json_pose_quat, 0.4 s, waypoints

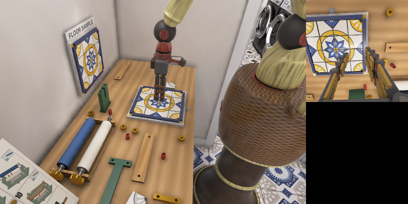R 480 113 144, 0 0 -100, -17 99 0, 45. Base. Camera 283 794 646, 25 -75 -62, -94 -34 3
{"arm": {"position": [0.480, 0.113, 0.144], "rotation": [0.002, -0.084, 0.997, 0.001], "gripper": 0.045}, "base": [0.000, 0.000, 0.000]}

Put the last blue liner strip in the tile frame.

{"arm": {"position": [0.469, 0.051, 0.199], "rotation": [-0.002, -0.084, 0.996, -0.003], "gripper": 0.098}}
